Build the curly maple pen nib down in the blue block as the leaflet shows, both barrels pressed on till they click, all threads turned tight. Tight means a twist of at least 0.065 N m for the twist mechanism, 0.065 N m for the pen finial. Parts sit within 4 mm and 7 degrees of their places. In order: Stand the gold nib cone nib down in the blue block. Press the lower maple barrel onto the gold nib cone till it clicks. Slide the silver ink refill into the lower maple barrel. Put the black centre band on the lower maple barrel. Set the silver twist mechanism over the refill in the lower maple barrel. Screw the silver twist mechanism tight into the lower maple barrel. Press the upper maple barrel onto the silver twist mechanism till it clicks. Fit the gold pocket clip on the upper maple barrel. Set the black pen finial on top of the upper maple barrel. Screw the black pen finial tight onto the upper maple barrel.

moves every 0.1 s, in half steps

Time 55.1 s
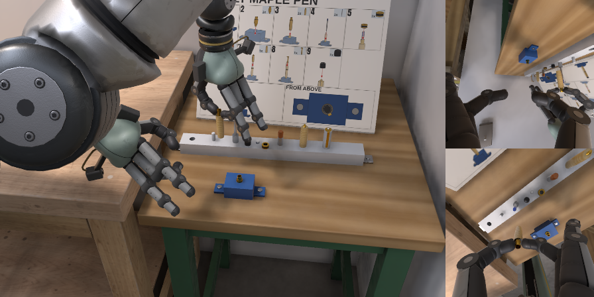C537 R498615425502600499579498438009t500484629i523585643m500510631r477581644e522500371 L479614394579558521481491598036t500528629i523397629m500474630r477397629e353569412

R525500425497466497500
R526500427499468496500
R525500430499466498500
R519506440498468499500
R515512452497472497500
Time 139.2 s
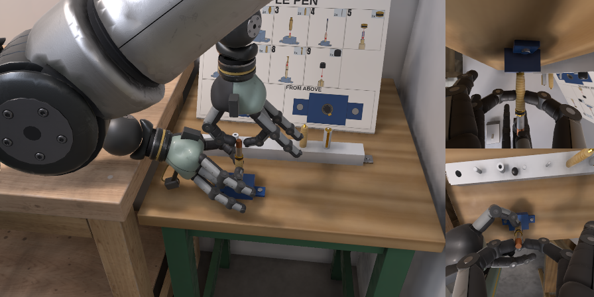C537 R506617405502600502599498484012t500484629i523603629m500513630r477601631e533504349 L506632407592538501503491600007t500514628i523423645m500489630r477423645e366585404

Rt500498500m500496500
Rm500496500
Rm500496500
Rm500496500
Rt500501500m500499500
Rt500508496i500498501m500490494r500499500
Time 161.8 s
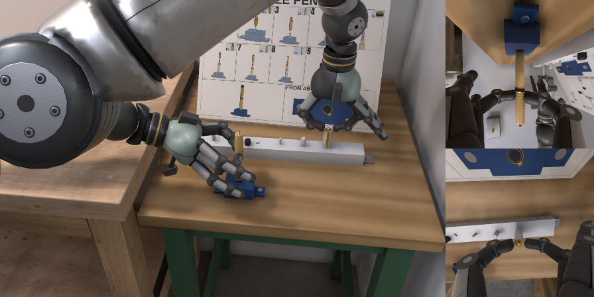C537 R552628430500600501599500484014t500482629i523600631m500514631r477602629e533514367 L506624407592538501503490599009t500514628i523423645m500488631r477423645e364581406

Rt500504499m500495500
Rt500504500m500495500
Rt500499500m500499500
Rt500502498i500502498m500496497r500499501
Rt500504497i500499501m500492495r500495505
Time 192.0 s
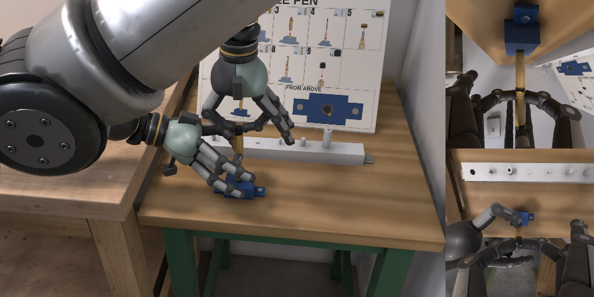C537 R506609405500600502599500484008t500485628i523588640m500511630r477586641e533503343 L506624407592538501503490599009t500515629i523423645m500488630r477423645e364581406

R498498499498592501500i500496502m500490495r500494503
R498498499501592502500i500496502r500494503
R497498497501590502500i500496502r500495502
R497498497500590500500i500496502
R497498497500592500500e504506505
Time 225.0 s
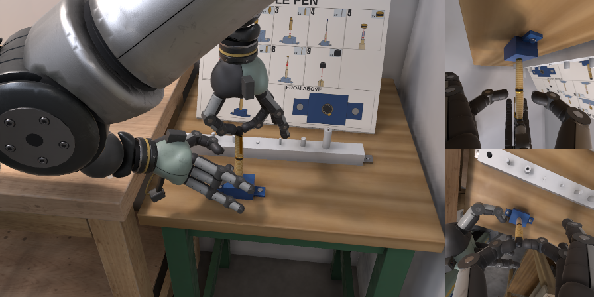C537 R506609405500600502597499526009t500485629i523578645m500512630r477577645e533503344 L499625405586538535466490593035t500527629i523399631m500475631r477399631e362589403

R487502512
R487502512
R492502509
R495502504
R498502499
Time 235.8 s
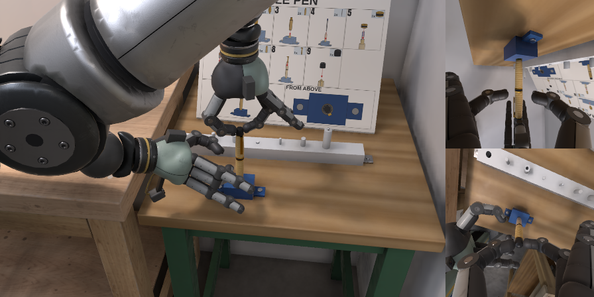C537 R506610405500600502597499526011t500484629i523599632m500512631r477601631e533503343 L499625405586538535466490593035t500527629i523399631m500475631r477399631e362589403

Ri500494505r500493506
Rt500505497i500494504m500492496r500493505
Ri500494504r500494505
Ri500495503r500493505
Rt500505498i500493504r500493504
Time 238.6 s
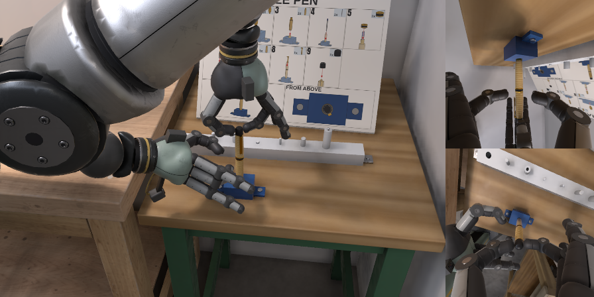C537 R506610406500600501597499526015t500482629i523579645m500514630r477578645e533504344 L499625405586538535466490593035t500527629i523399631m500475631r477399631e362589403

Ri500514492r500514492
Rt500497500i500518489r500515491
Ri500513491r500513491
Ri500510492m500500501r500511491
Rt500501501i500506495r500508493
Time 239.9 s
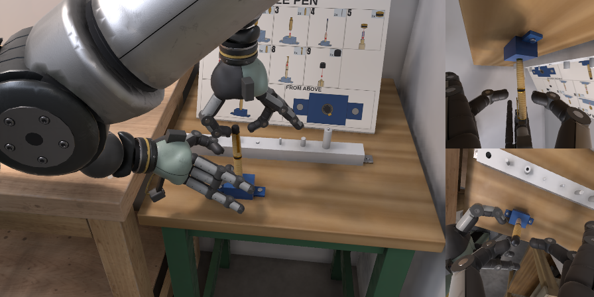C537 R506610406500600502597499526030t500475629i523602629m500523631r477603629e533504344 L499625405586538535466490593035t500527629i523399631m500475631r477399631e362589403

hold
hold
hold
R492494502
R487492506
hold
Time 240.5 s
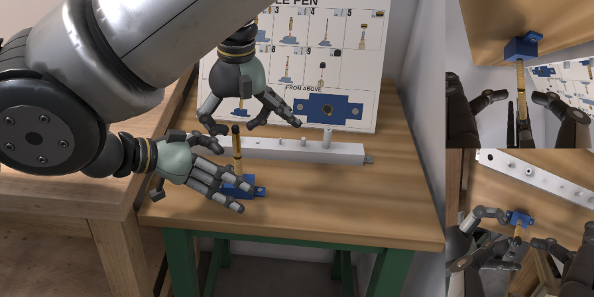C537 R505610406500600502597499526032t500474629i523602629m500524631r477603629e533503345 L499625405586538535466490593035t500527629i523399631m500475631r477399631e362589403

R496498499
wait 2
Rt500506500m500496500
Rt500507500m500495500
Rm500495500
Rm500495500
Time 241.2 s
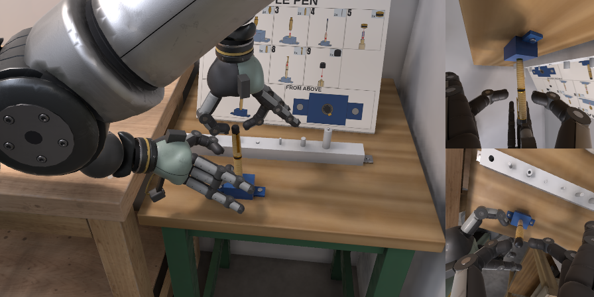C537 R504610407500600502597499526023t500480629i523602629m500520631r477603629e533503346 L499625405586538535466490593035t500527629i523399631m500475631r477399631e362589403

Rm500495500
Rt500502500m500495500
Rt500503499m500495499
Rt500504499m500495499
Rt500504500m500495500
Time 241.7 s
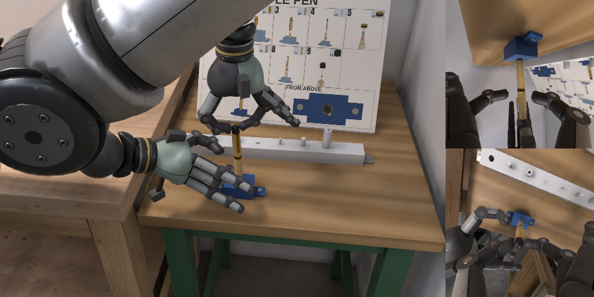C537 R504610407500600502597499526012t500483629i523602629m500513630r477603629e533503346 L499625405586538535466490593035t500527629i523399631m500475631r477399631e362589403

Rt500499500m500499500
Rt500501498i500499501m500497498r500499501
Rt500503497i500495504m500494496r500496503
R498498499t500505497i500494505m500493496r500493506
Rt500504498i500494505r500494505
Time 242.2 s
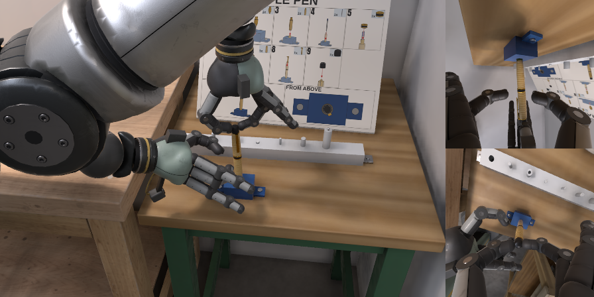C537 R504610407500600502597499526010t500484628i523598633m500511630r477598633e533503346 L499625405586538535466490593035t500527629i523399631m500475631r477399631e362589403

Rt500505498i500494505m500493497r500494505
Ri500493505r500494505
Ri500493505m500492497r500494504
Rt500505498i500493504m500492496
Ri500493504r500496502
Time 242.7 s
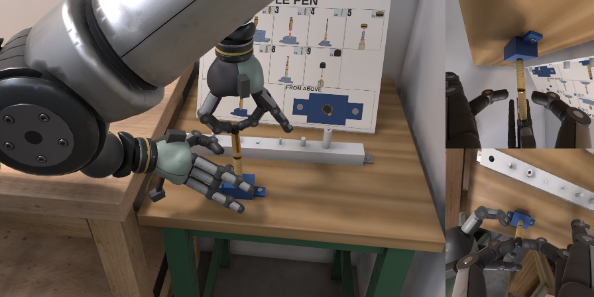C537 R504610407500600502597499526009t500484629i523588640m500511630r477589639e533503346 L499625405586538535466490593035t500527629i523399631m500475631r477399631e362589403

R499498498500498500500i500493504r500495503
R500500500i500493504r500494503
R499502502i500494503r500494503
R495502504
R495502504r500495502
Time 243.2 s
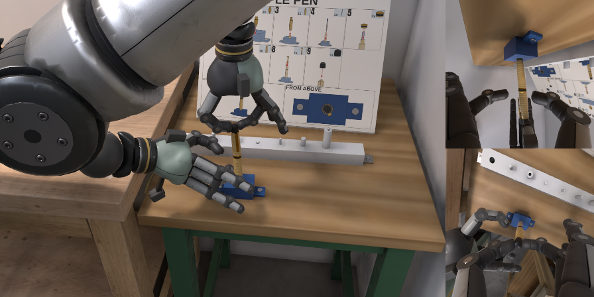C537 R504610408500600502596499527009t500484629i523579645m500511630r477582643e533503347 L499625405586538535466490593035t500527629i523399631m500475631r477399631e362589403

R496502501
R501502496
R505502488
R507502483
R507502481
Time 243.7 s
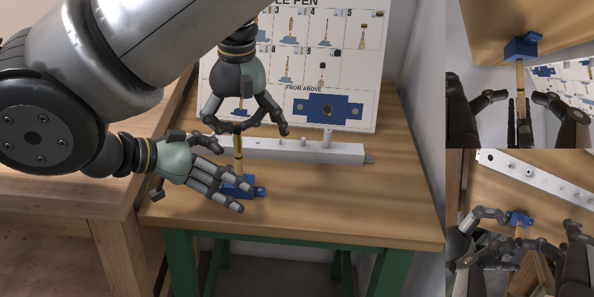C537 R506610406500600502596499527009t500484629i523579645m500511630r477579644e533504345 L499625405586538535466490593035t500527629i523399631m500475631r477399631e362589403

R504502486
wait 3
Rt500503499i500499500m500496498
Rt500499500i500501500m500499500
Ri500501500m500501500
Rt500499500
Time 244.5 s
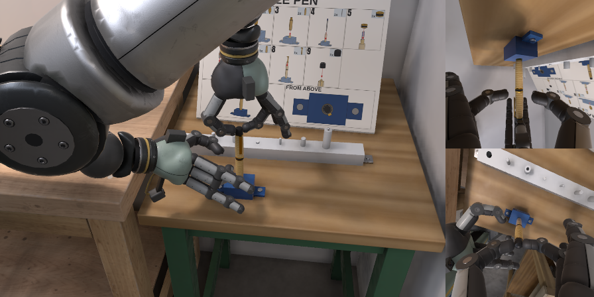C537 R506610405500600502596499527011t500483628i523580645m500512630r477579644e533504344 L499625405586538535466490593035t500527629i523399631m500475631r477399631e362589403

Rt500499500i500499500m500501500
Rt500498500m500501500
Rt500494500i500501499m500505500r500502499
Rt500493500i500513493m500509500r500512494
Rt500496500i500514492m500507500r500517490
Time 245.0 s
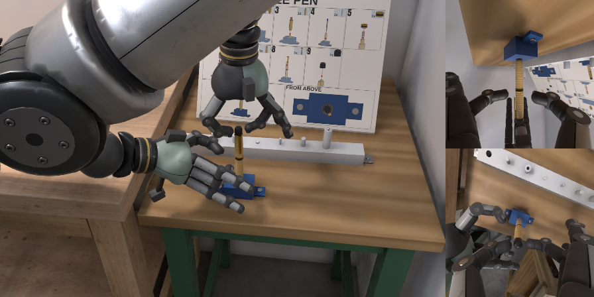C537 R506610405500600501596499527023t500478628i523586641m500518630r477586641e533504344 L499625405586538535466490593035t500527629i523399631m500475631r477399631e362589403

Rt500499500i500513492r500516490
Ri500512491m500501501r500512491
Rt500501501i500510492r500508494
Rr500505496
Ri500504497
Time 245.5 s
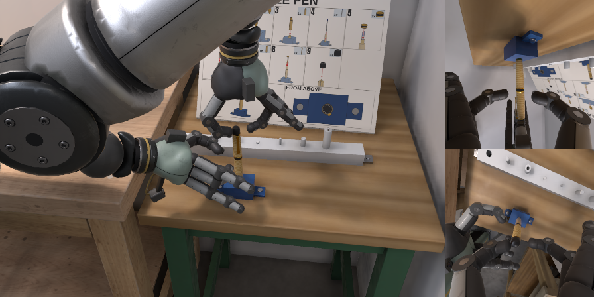C537 R506610405500600501596499527025t500478629i523601630m500520631r477602630e533504344 L499625405586538535466490593035t500527629i523399631m500475631r477399631e362589403

hold
hold
R495498504
R493498511
R495498512
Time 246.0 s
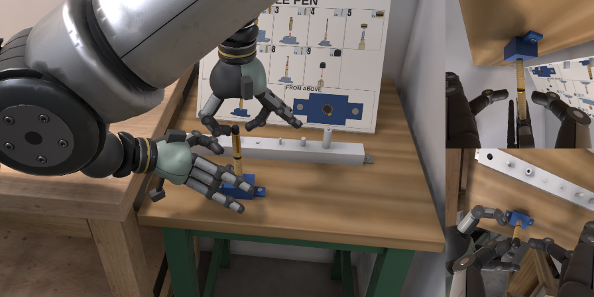C537 R505610407500600501596499527025t500478629i523603629m500520631r477602629e533504346 L499625405585538535466490593035t500527629i523399631m500475631r477399631e362589403

R499498511
R500496508
R501496504
R502498499
R501498498
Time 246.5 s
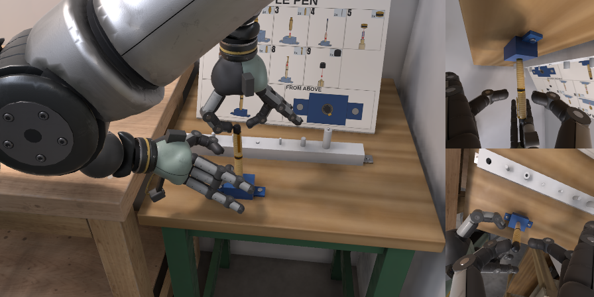C537 R506610409500600501596499527025t500478629i523603629m500520631r477602629e533504347 L499625405586538535466490593035t500527629i523399631m500475631r477399631e362589403

R501498498
R503498497
R503498495
R501498496
R501498496
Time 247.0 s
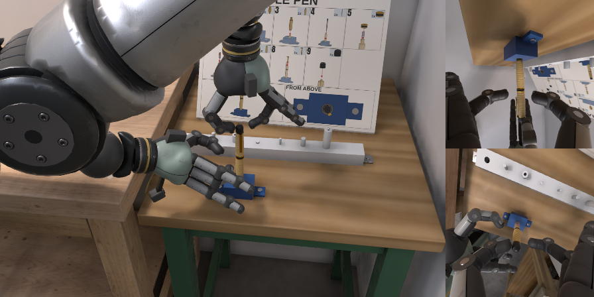C537 R507610408500600501596499527025t500478629i523603629m500520631r477602629e533504346 L499625405586538535466490593035t500527629i523399631m500475631r477399631e362589403

R501498498
hold
hold
hold
R495494491t500498500m500502500
R493490485
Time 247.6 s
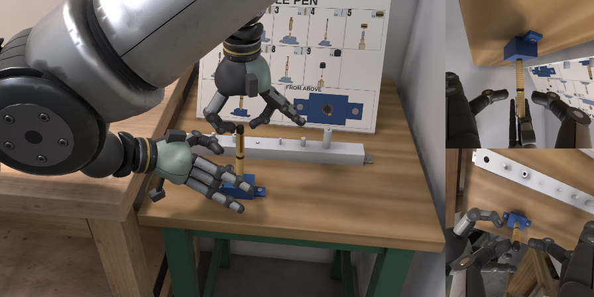C537 R507610408500600501596499527025t500478629i523603629m500521631r477602629e533504346 L499625405586538535466490593035t500527629i523399631m500475631r477399631e362589403

R495492489 L497498497
hold
hold
hold
hold
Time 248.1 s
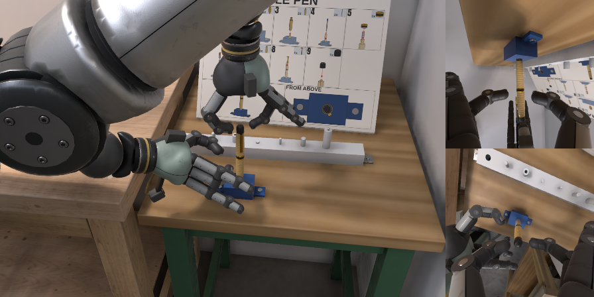C537 R507609407500600501596499527029t500476629i523603629m500522631r477602629e533504345 L499626405586538535466490593035t500527629i523399631m500475631r477399631e362589403

R497498497500544500500
R496498495500588500500
R499498496501600502500
R499498496501604502500
R496498495500606500500
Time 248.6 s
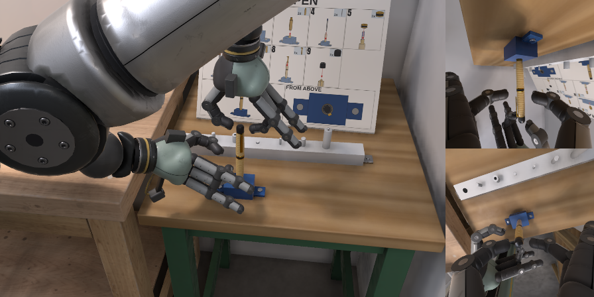C537 R507609406500600502590501456029t500476629i523603629m500522631r477602629e535507344 L499625404586538535466490593035t500527629i523399631m500475631r477399631e362589403

R496498495498596501500e504508505
R498498499500560500500
hold
R497498497500502500500
hold
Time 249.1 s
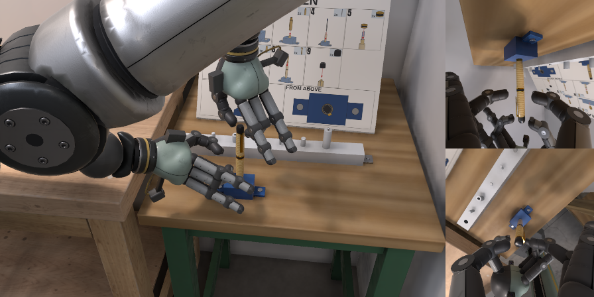C537 R506609406501600501561501421029t500476629i523603629m500522631r477602629e536508344 L499625405586538535466490593035t500527629i523399631m500475631r477399631e362589403

Rt500503500m500498500
R499498498t500506500m500495500
Rm500495500
Rm500495500
Rt500503500m500495500
Rm500495500
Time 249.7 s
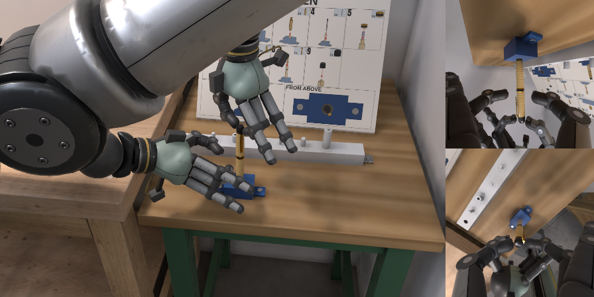C537 R507609406500600501561501421017t500482630i523603629m500516631r477602629e536508344 L499625405586538535466490593035t500527629i523399631m500475631r477399631e362589403

Rt500503499m500495499
Rt500504499m500495499
Rm500495500
Rt500500499m500498499
Rt500502498i500498502m500495497r500498502
Rt500504497i500494505m500492495r500494505
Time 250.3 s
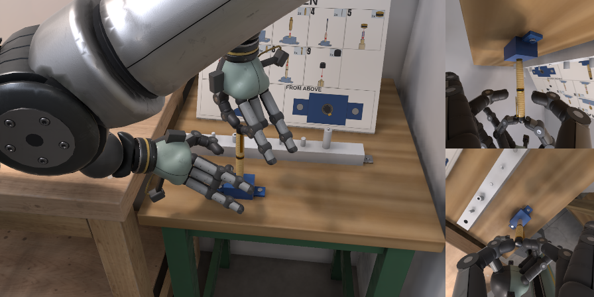C537 R507609406501600501561501421010t500483629i523602630m500511631r477602630e536508344 L499625404586538535466490593035t500527629i523399631m500475631r477399631e362589403

Ri500492506m500493496r500492506
Rt500506497i500493505m500492496r500493505
Ri500494505r500494505
Ri500493504r500493504
Ri500493504r500493504
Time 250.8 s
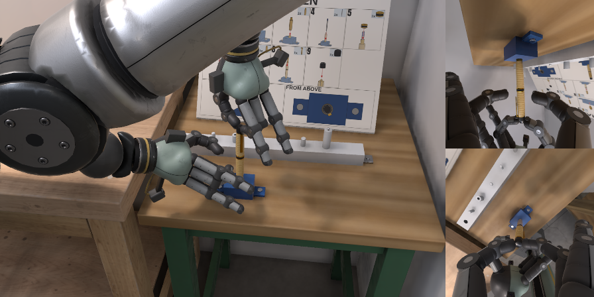C537 R507609406501600501561501421008t500484629i523593637m500510630r477591638e536508344 L499625404586538535466490593035t500527629i523399631m500475631r477399631e362589403

Ri500496502r500493504
R491498498r500493504
R484498501t500505498r500493504
R487500504
R491500505r500496502
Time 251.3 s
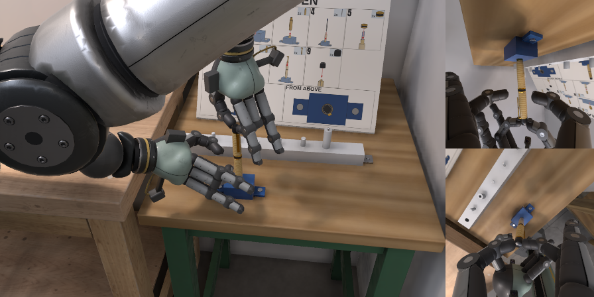C537 R504609407501600501561501421009t500484629i523584643m500511630r477581644e536508346 L499625404586538535466490593035t500527629i523399631m500475631r477399631e362589403

hold
hold
R502500493
R505500490
R505500488
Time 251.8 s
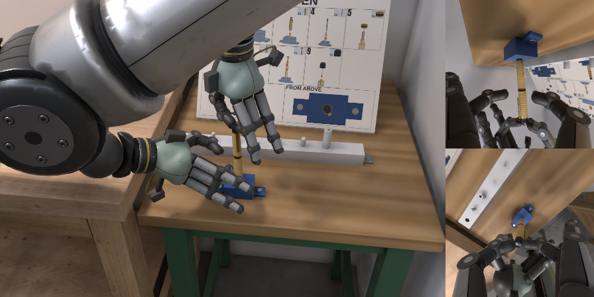C537 R505610407501600501561501421009t500484629i523584643m500510630r477579645e536508345 L499625404586538535466490593035t500527629i523399631m500475631r477399631e362589403

R505500488
R503498491
R502498493
R501498496
R499498496
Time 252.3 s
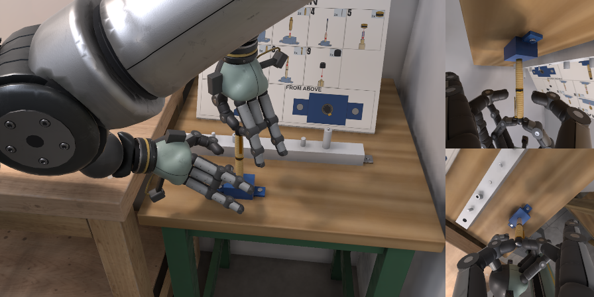C537 R506609405500600502561501421008t500485629i523584643m500511630r477579645e536508343 L499625405586538535466490593035t500527629i523399631m500475631r477399631e362589403

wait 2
Rt500504498i500504498m500494497r500499500
Rt500501499i500501499m500498499
Rt500499500i500499500m500501500r500501500
Rr500501500
Rt500499500i500497502
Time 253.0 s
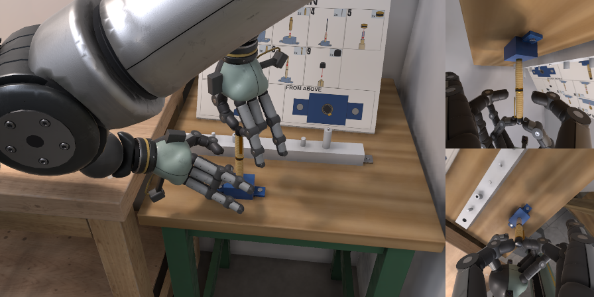C537 R506609405501600501561501421011t500483629i523583643m500512631r477579645e536508343 L499625405586538535466490593035t500527629i523399631m500475631r477399631e362589403

Rt500499500i500499501m500501500
Rt500497500i500501500m500504500r500504498
Rt500497500i500504498
Ri500505497r500505497
Rt500501500i500508495r500512493
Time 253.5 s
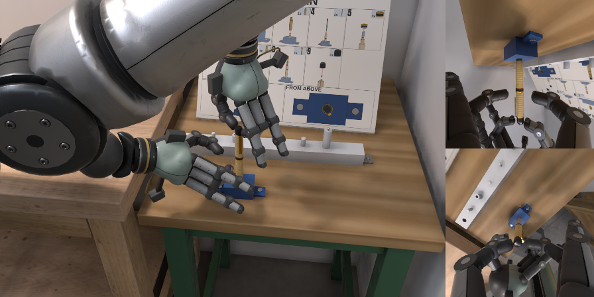C537 R506609405501600501561501421018t500481629i523587641m500516631r477584643e536508343 L499625405586538535466490593035t500527629i523399631m500475631r477399631e362589403

Rt500501500i500512491r500513491
R499496496i500509494r500513491
Rr500510492
Ri500508493r500508494
hold
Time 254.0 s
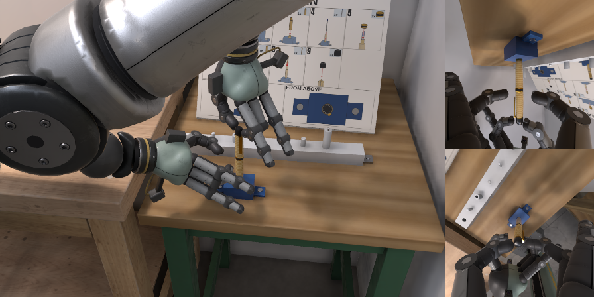C537 R506609405500600501561501421017t500482629i523598633m500516631r477602630e536508343 L499625404586538535466490593035t500527629i523399631m500475631r477399631e362589403

Ri500506495
hold
Rt500499500m500502500
Rt500495500m500506500
Rt500493500m500508500
Rm500506500
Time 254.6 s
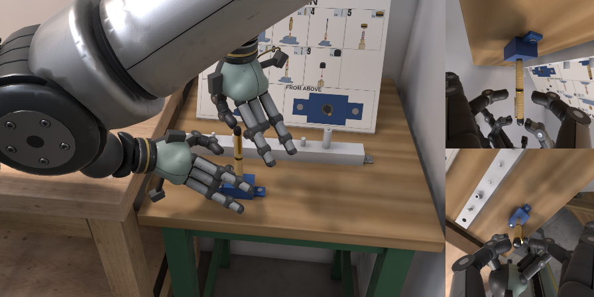C537 R506609405501600501561501421027t500477629i523603629m500522631r477602629e536508343 L499625405586538535466490593035t500527629i523399631m500475631r477399631e362589403

hold
hold
hold
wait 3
R491498498t500503500m500496500
R483498499m500497499
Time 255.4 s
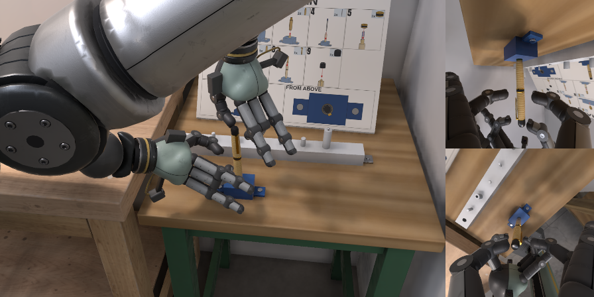C537 R506609405501600501561501421030t500475629i523603629m500523631r477602629e536508343 L499625404586538535466490593035t500527629i523399631m500475631r477399631e362589403

Rt500505499i500497502m500494498r500498502
R494498500t500502500i500499500m500498500r500500499
R498498499i500499500m500498500r500500499
Rt500499501i500502498m500501501
Rt500500501m500499500
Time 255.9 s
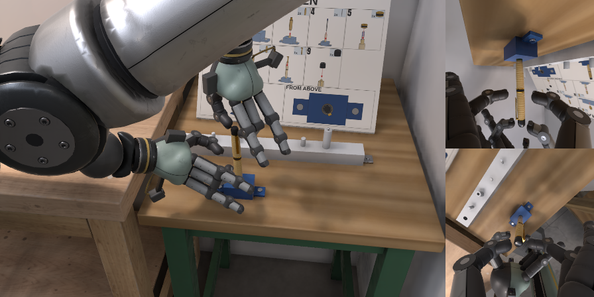C537 R504609405501600501561501421024t500478629i523601630m500519630r477598633e536508344 L499625405585538535466490593035t500527629i523399631m500475631r477399631e362589403

Rt500503500m500496500
Rt500505500
Rt500505500m500496501
Rt500504500m500496501
Rt500504499m500495500
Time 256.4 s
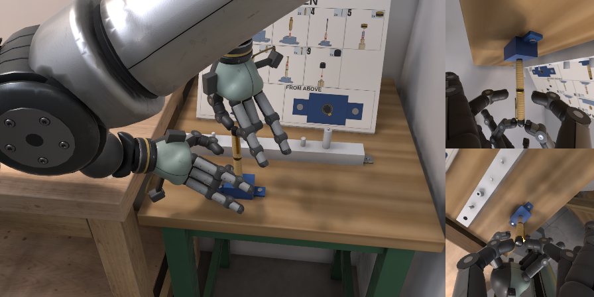C537 R504609405501600501561501421013t500483629i523602629m500514631r477598633e536508344 L499625405586538535466490593035t500527629i523399631m500475631r477399631e362589403

Rt500504500m500495500
Rt500501500m500497500
Rt500500499i500500501m500497498r500504496
Rt500502497i500498502m500494496r500502499
Rt500504497i500494505m500492495r500498502
Ri500494505m500493496r500495504
Rt500505498i500494505m500492497r500493505
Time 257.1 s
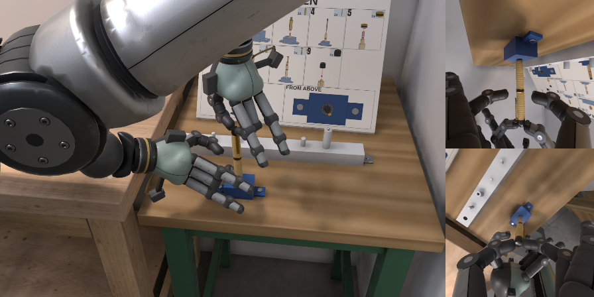C537 R504609405501600501561501421009t500484628i523598633m500511630r477596635e536508344 L499626405586538535466490593035t500527629i523399631m500475631r477399631e362589403

Ri500494505r500494504
Ri500493505r500496503
Ri500493504m500492496r500494504
R501498498500496500500i500493504r500495503
R503498497500494500500i500493504r500498501
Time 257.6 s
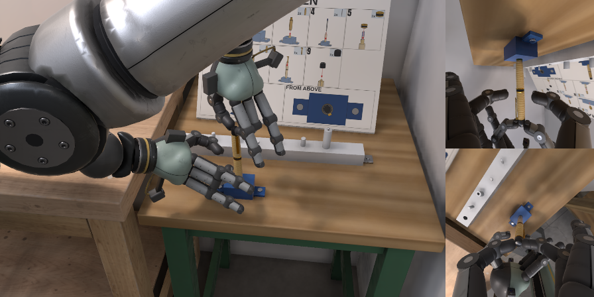C537 R504609405500600501562501421008t500485629i523588640m500510631r477587641e536508344 L499625405586538535466490593035t500527629i523399631m500475631r477399631e362589403

R505498496500492500500i500493504r500499501
R505498496500492500500i500493504r500497501
R503498497t500505497r500498501
R501500498
R501500498i500498501r500498501
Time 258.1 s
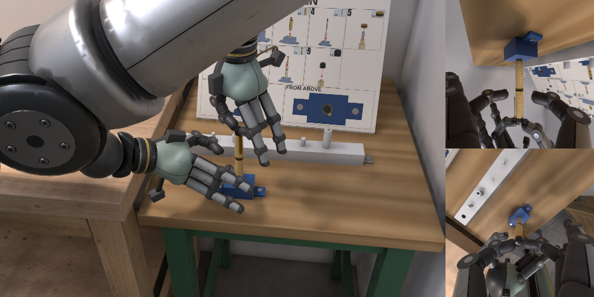C537 R506609405500600501566501425008t500485629i523580645m500510631r477585642e536508343 L499625404586538535466490593035t500527629i523399631m500475631r477399631e362589403

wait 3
Rt500503499m500496498
Rt500500501m500499500r500501500
Rt500499500m500501500
hold
Rt500499500m500501500r500499500
Rt500498500
Rt500496500m500503500
Rt500496500
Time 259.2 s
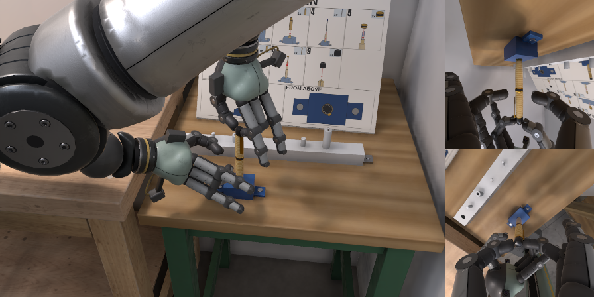C537 R506609405500600501566501424013t500482629i523579645m500513631r477582643e536508343 L499625405586538535466490593035t500527629i523399631m500475631r477399631e362589403

Ri500503498r500503498
Rt500501500i500513492m500502500r500511493
R499496496i500515491r500513491
Ri500516490r500513491
R499498498i500512491r500510493
